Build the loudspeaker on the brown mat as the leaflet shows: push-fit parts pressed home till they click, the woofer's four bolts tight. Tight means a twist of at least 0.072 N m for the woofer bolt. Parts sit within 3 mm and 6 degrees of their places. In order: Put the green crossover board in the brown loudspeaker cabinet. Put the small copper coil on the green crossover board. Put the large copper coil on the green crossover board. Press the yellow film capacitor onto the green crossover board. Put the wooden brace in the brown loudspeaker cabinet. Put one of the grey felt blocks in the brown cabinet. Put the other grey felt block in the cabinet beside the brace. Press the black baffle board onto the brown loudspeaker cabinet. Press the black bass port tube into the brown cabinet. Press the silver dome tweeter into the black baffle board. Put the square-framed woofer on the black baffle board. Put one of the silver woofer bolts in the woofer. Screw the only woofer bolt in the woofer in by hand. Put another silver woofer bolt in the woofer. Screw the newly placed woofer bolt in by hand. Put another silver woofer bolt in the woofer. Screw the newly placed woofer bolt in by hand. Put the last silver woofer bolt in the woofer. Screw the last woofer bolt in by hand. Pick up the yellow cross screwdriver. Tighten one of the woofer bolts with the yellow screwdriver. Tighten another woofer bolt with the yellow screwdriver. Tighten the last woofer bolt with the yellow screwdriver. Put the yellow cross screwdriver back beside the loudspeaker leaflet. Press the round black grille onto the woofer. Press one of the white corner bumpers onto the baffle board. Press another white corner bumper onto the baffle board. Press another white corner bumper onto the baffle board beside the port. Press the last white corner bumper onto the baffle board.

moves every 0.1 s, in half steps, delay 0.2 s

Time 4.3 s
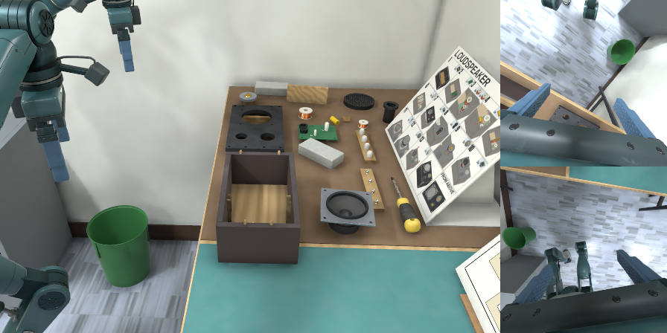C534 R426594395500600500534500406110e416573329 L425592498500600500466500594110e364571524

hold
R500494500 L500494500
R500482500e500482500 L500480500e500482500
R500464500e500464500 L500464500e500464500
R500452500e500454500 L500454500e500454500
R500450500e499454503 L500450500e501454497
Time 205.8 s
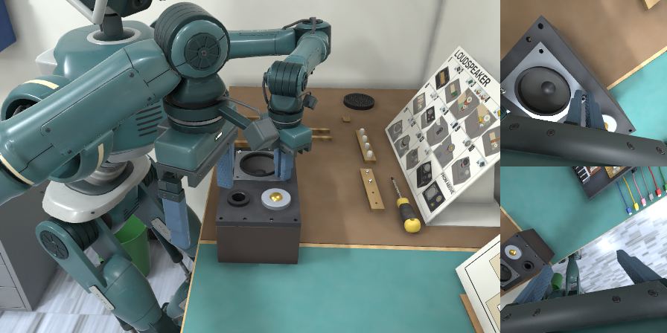C534 R489586353500600500464500407110e426565329 L518631435501600500533500406008e537582507

L499500503502610499500
L499500503502610499500
L500500504502608499500
L500500504502610499500
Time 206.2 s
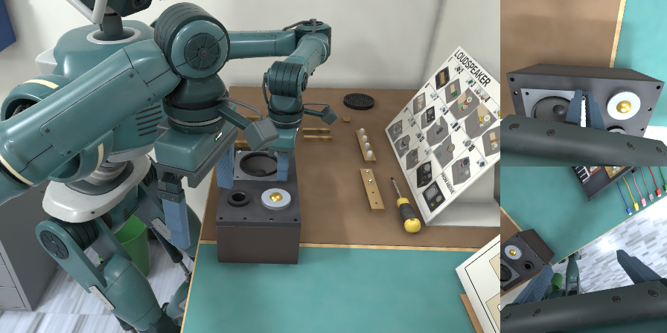C534 R489586353500600500464500407110e426565329 L518631435501600500463500407008e537583507

L501500506504610498500
L501500506504608498500
L502500508504608498500
L503498507504610498500
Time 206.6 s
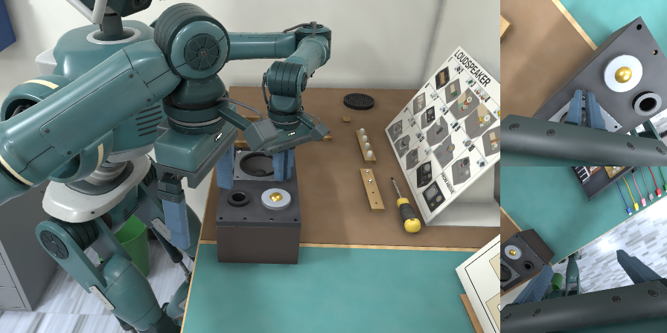C534 R489586352500600500464500407110e426565329 L518631434501600499407501464008e537585507

L503498507504610498500
L505498506504610498500
L506498508503610496500
L506498508503608496500
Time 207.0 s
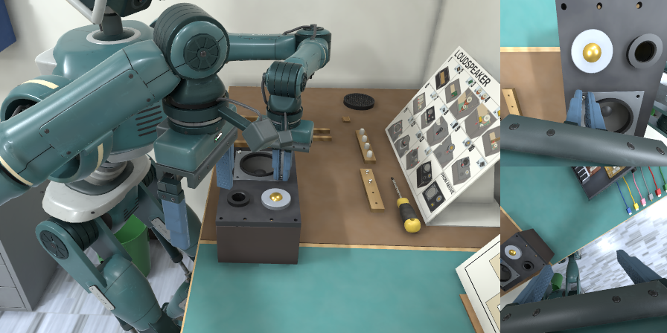C534 R489586353500600500464500407110e426565329 L518631434500600499410501544008e537586506

L507498506503608496500
L507498506503608496500
L507498506503608496500
L506498504503608496500e500496500
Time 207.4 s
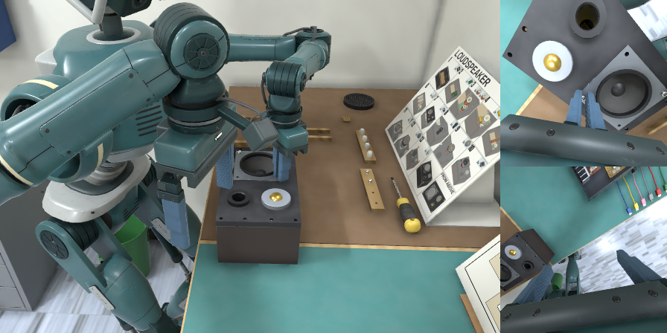C534 R489586353500600500464500407110e426565329 L518631435500600499471501596008e537587506

L508498503503608496500
L508498503501610497500
L507498501501610497500
L507498501501608497500
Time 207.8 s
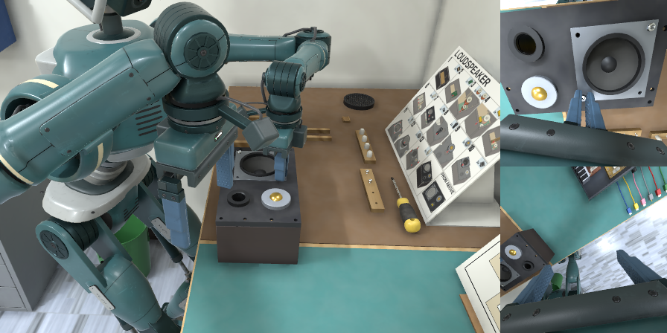C534 R489586353500600500464500407110e426565329 L518631435501600500551500586008e537588507

L505498502501608497500
L505498502501608497500
L504498500501586497500
L504498500501540497500
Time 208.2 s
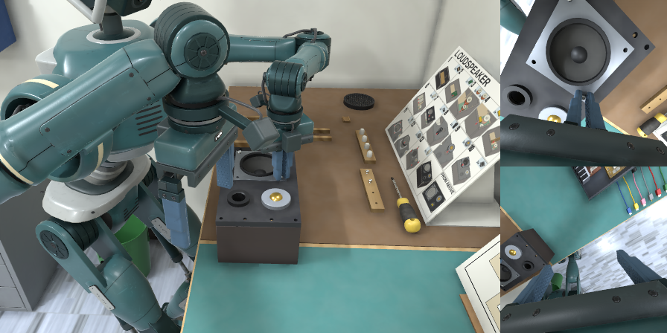C534 R489586353500600500464500407110e426565329 L518631435500600500598500522008e537588507

L504498500501484497515
L504498500499432498506
L503498501500400500500
L500500500498392501500
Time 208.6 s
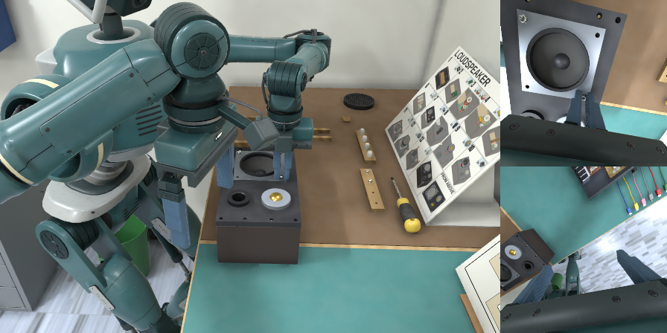C534 R489586353500600500464500407110e426565329 L518631435501600500600499508014e537588506

Re498500501 L500500500498392501500e501490502
L500500500500390500500
L500500500500390500500
L500500500498390501500
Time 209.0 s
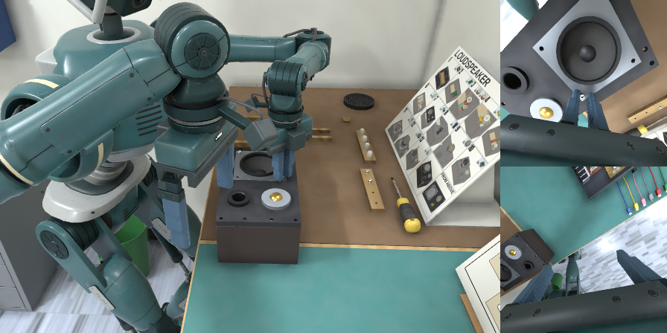C534 R489586353500600500464500407110e426565329 L518631435501600500563499577014e537587506

L500500500498390501500
L500500500498390501500
L500500500498390501500
L500500500498390501500
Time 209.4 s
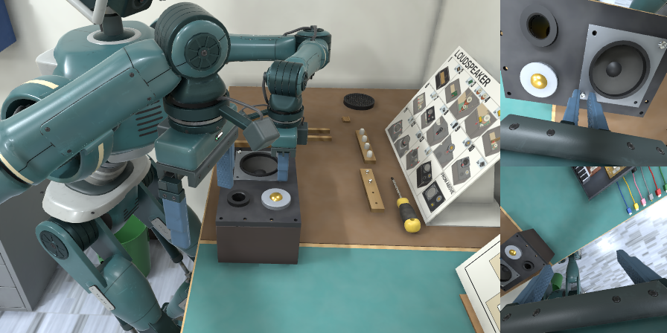C534 R489586353500600500464500407110e426565329 L518631435501600500476500597014e537586507

L500500500500390500500
L500500500500390500500
L500500500498390501500
L500500500498392501500
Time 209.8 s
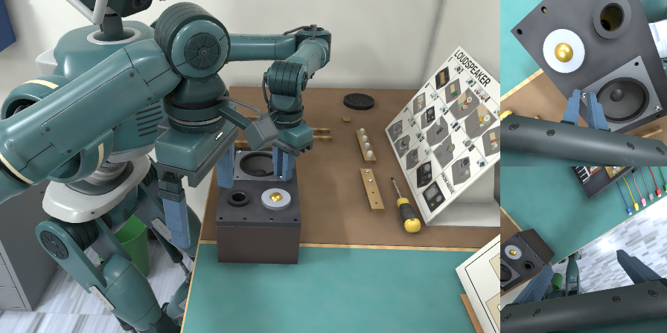C534 R489586353500600500464500407110e426565329 L518631435501600500412501548014e537586507

L500500500500392500500
L500500500500390500500e499488498
L500500500498390501500
L500500500498390501500
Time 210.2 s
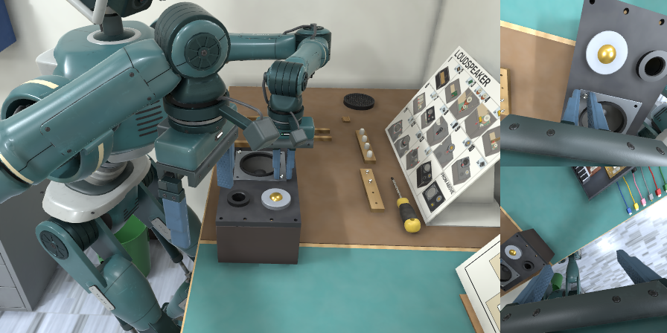C534 R489586353500600500464500407110e426565329 L518631435501600500405501469014e537584507

L500500500500390500500
L500500500500390500500
L500500500498392501500
L500500500498390501500
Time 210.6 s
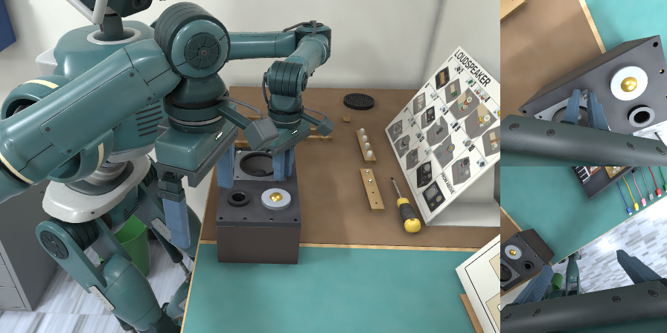C534 R489586353500600500464500407110e426565329 L518631435501600500449501414014e537583507

L500500500500390500500
L500500500500392500500
L500500500500392500500
L500500500498390501500e499486503
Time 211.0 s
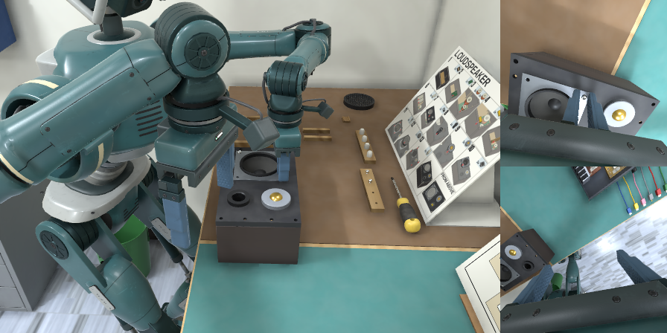C534 R489586353500600500464500407110e426565329 L518631435501600500538500408014e537582507

L500500500498416501500
L501500502500460500500
L500500500
hold
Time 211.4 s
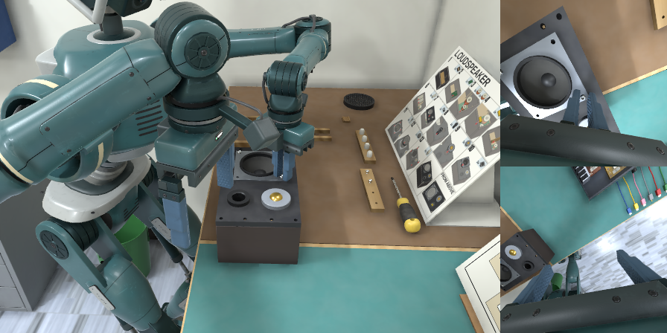C534 R489586353500600500464500407110e426565329 L518631435501600500583499444014e537580507

L500500500500500500500
L500500500
hold
L500500500500500500486
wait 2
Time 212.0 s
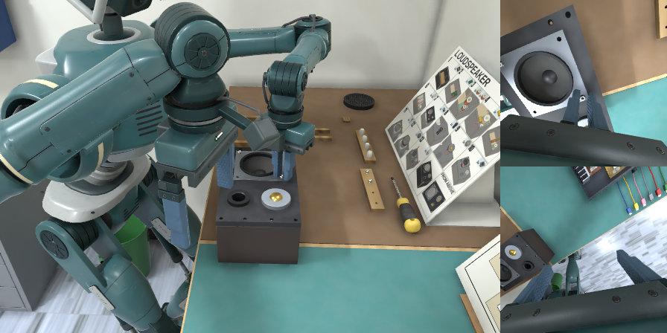C534 R489586353500600500464500407110e426565329 L519631435501600500583499445014e537580507

hold
L502500499500524500500
L502500499500568500500
L502500499500598500500
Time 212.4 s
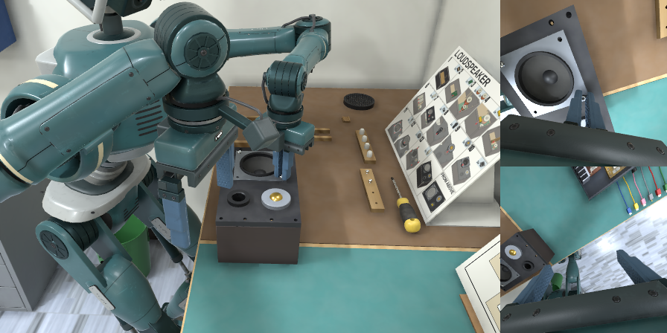C534 R489586353500600500464500407110e426565329 L518631435501600500582499443008e537580507

L500500500502608499500
L500500500502610499500
L498500501502610499500
L499500503502608499500
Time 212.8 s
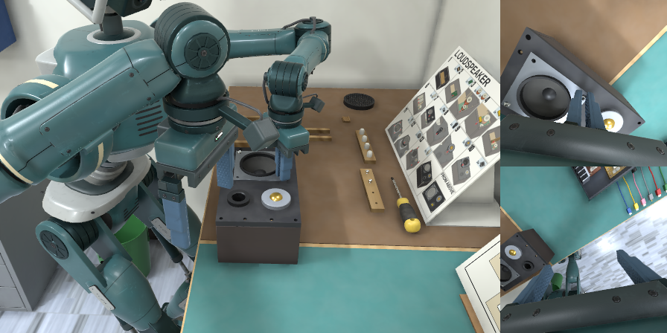C534 R489586353500600500464500407110e426565329 L519631435501600500524500403008e537582507

L499500503502610499500
L500500504502610499500
L500500504502610499500
L501500506504610498500
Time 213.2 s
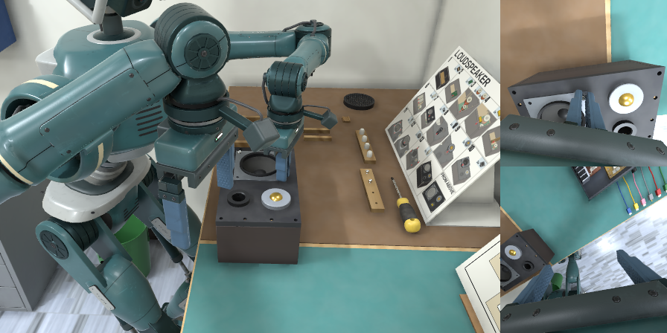C534 R489586353500600500464500407110e426565329 L518631434501600499437500423008e537584507

L501500506504610498500
L502500508504608498500
L502500508504608498500
L504500509504608498500
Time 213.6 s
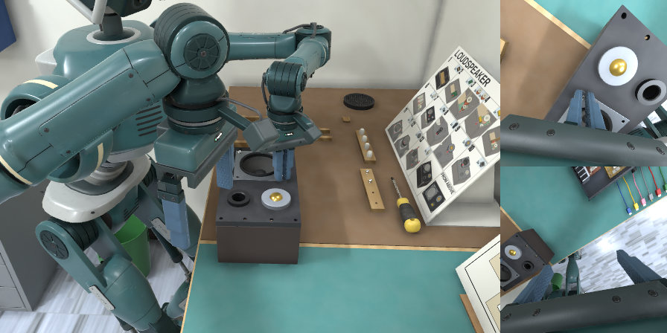C534 R489586352500600500464500407110e426565329 L518631434501600498400501494008e537585507

L504500509504608498500
L506500508504608498500
L506500508505608496500
L508498507505608496500
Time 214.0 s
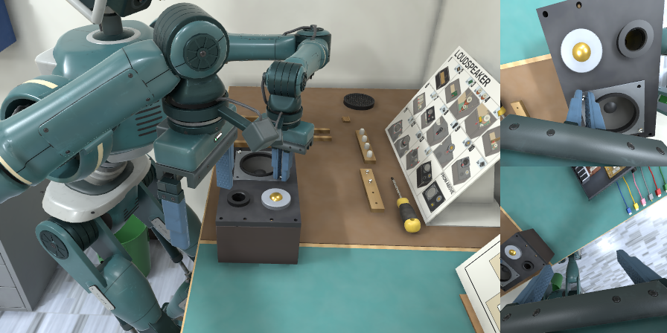C534 R489586353500600500464500407110e426565329 L518631434500600498421501561008e537587507

L507498506503610496500
L509498505501610497500
L509498505501608497500e500494504
L508498503503608496500
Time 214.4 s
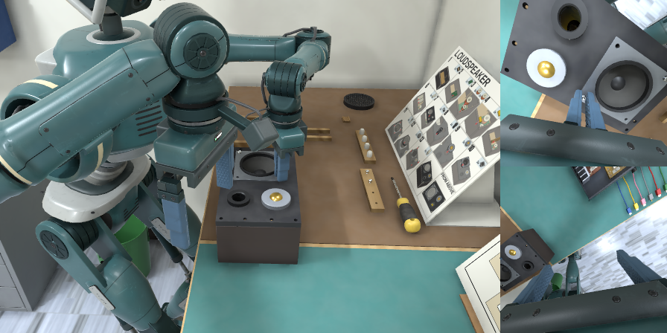C534 R489586353500600500464500407110e426565329 L517631435500600499491501600008e537588507

L508498503503608496500
L507498501501608497500
L507498501501608497500
L507498501500610496500
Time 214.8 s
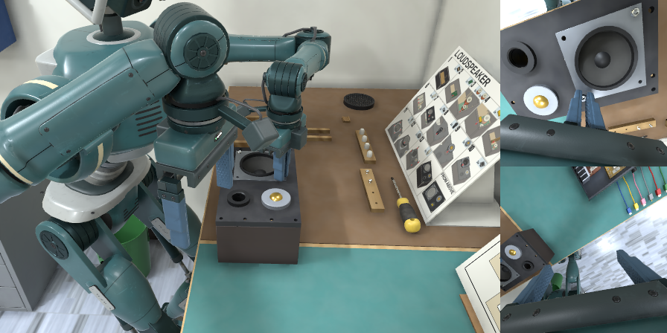C534 R489586353500600500464500407110e426565329 L518631435500600500566500575008e537588506

L505498502500608496500
L504498500501584497500
L504498500502540499500
L504498500499486498514
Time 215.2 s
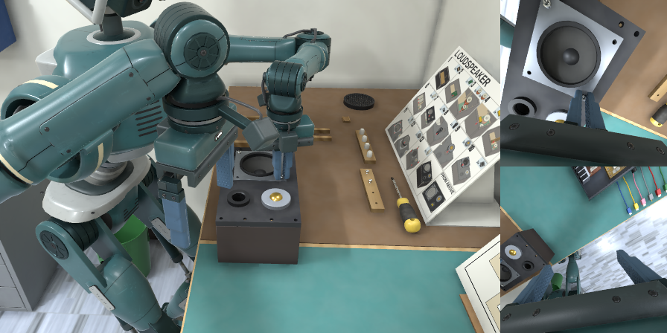C534 R489586353500600500464500407110e426565329 L518631435501600500600499499008e537588506

L504498500499432498506
L503498501500400500500
L500500500498392501500
L502500499497390499500
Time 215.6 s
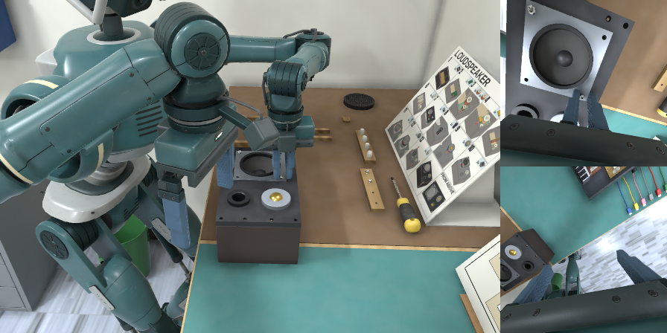C534 R489586353500600500464500407110e426565329 L518631435501600500596499527014e537588506

L500500500500390500500e499488498
L500500500500390500500
L502500499497390499500
L500500500497390499500
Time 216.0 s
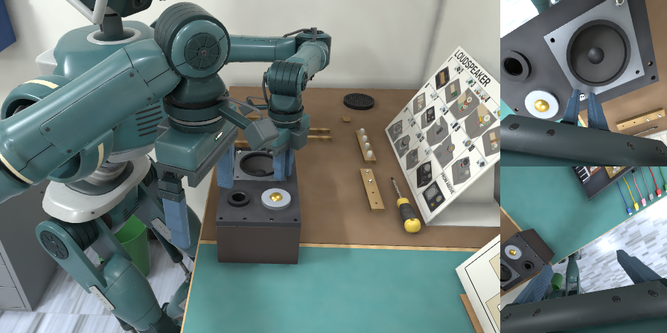C534 R489586353500600500464500407110e426565329 L518631435501600500546499589014e537586506

L500500500498390501500
L500500500498390501500
L500500500498392501500
L500500500498392501500
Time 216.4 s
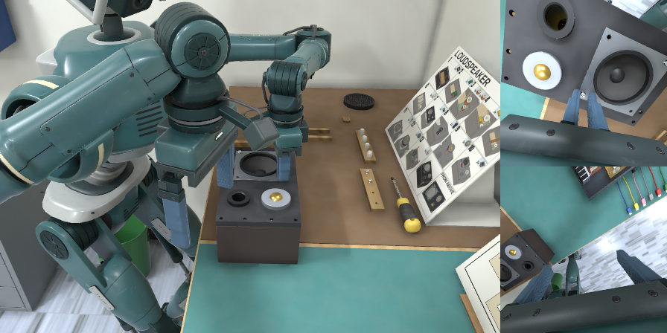C534 R489586353500600500464500407110e426565329 L519631435501600500456501590014e537586507

L500500500498392501500
L500500500500390500500
L500500500500390500500
L500500500498390501500
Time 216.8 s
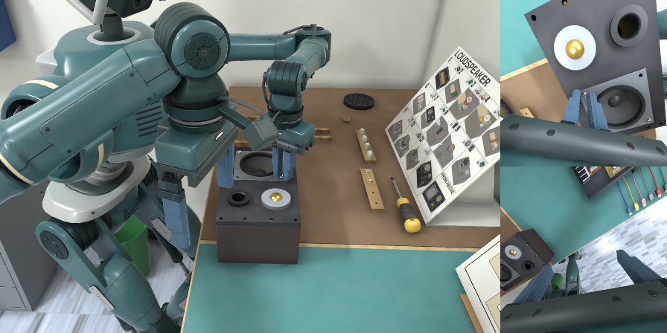C534 R489586353500600500464500407110e426565329 L519631435501600500408501539014e537585507

L498500501498390501500
L500500500498392501500e500486504
L500500500498390501500
L500500500498390501500
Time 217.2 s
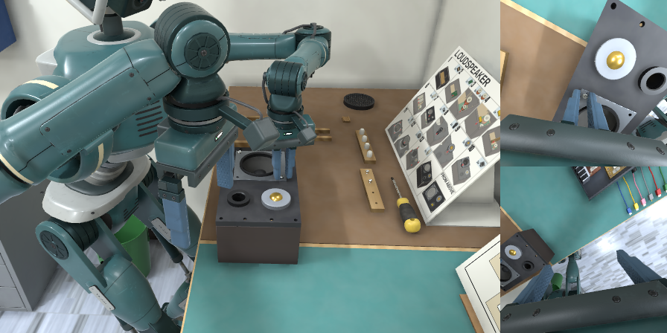C534 R489586353500600500464500407110e426565329 L518631435501600500413501450014e537584507

L500500500500390500500
L500500500500390500500
L500500500498390501500
L500500500498390501500
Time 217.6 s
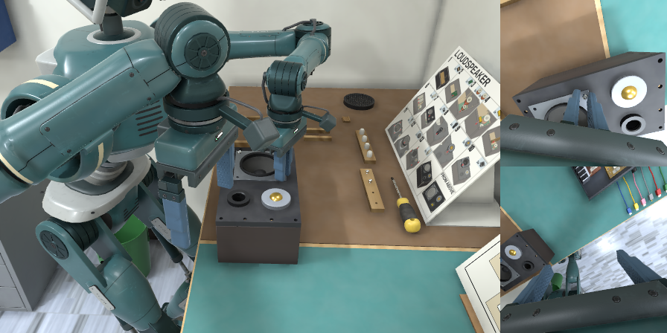C534 R489586353500600500464500407110e426565329 L518631435502600500478500403014e537582507

L500500500498390501500
L500500500500390500500
L500500500500392500500
L500500500498416501500
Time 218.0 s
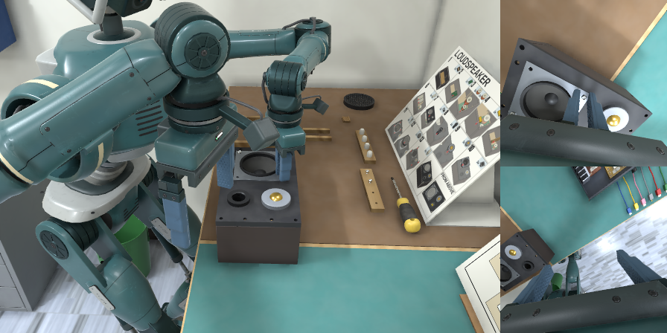C534 R489586353500600500464500407110e426565329 L518631435502600500557499418014e537581507

L500500500498458501500
hold
hold
L500500500500500500486
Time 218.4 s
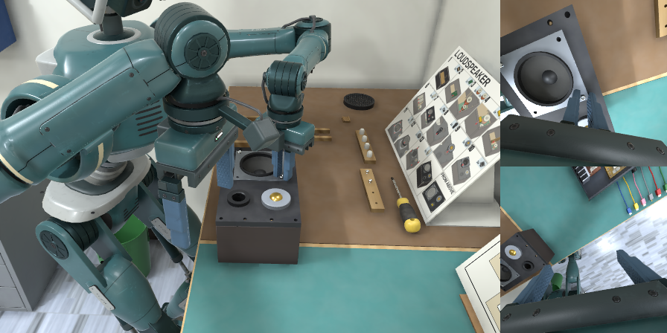C534 R489586353500600500464500407110e426565329 L518631435501600500584499445014e537581508

hold
hold
hold
L502500499500508500500
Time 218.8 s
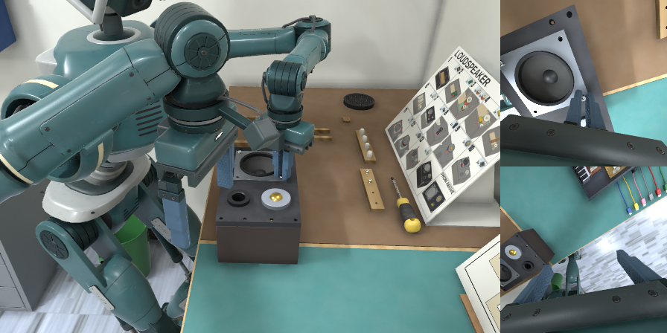C534 R489586353500600500464500407110e426565329 L518631435501600500584499445008e537581508

L502500499502546499500
L502500499502586499500
L500500500502606499500
L500500500502610499500
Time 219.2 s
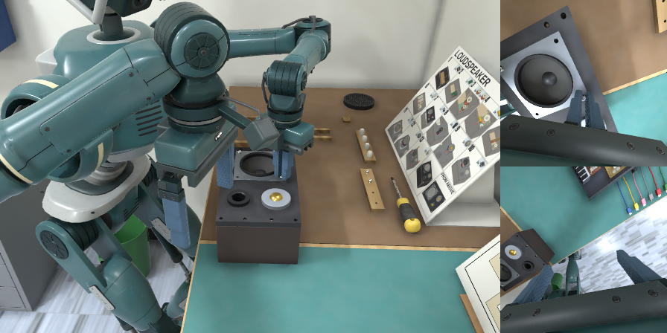C534 R489586353500600500464500407110e426565329 L518631435501600500569499427008e537581507

L500500500502610499500
L499500503502608499500
L499500503502610499500
L500500504502610499500
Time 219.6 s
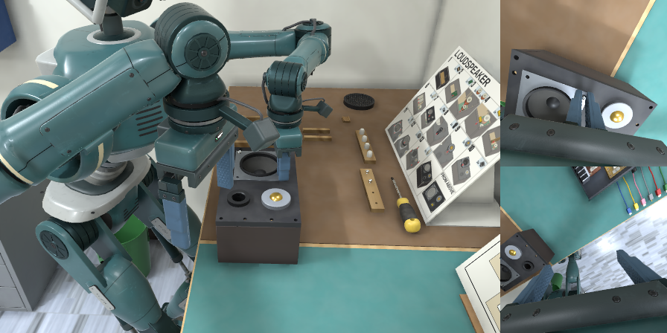C534 R489586353500600500464500407110e426565329 L519631435502600500494500400008e537583507

L500500504504610498500
L501500506504610498500
L501500506504610498500e500500500
Re504506498 L501500506504610498500
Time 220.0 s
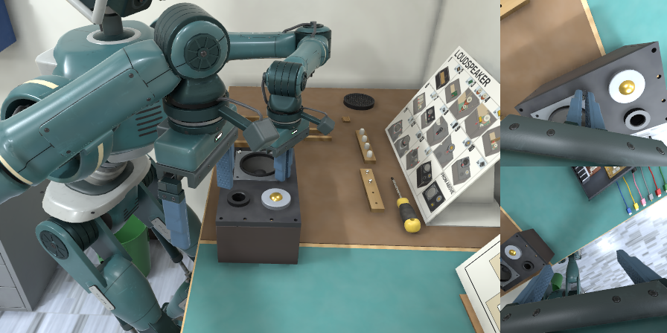C534 R489586352500600500464500407110e426565329 L518631434502600499423501437008e537585507

L503500507504610498500
L503500507504608498500
L503500507504610498500
L506500508503610496500
